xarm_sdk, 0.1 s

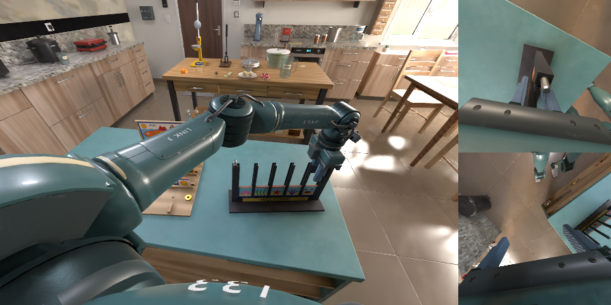R 320 -240 418, 0 0 -100, 0 100 0, 110. L 594 45 144, -1 1 -100, -81 -59 0, 27. Base. Head 34 40. Camera 100 48 578, 63 43 -64, 56 -83 0
right.set_servo_cartesian([320.3, -239.8, 417.7, -180.0, 0.0, -180.0])
right.set_gripper_position(850)
left.set_servo_cartesian([593.8, 45.5, 144.1, -179.8, 0.9, -53.8])
left.set_gripper_position(207)
base.move(0.0, 0.0, 0.0)
head.move(34.3, 40.1)

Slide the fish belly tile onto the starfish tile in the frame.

right.set_servo_cartesian([320.1, -239.6, 417.8, -180.0, 0.0, -180.0])
left.set_servo_cartesian([592.4, 46.6, 198.9, -179.8, 0.9, -53.8])
base.move(0.0, -0.1, 0.0)
head.move(34.2, 40.1)
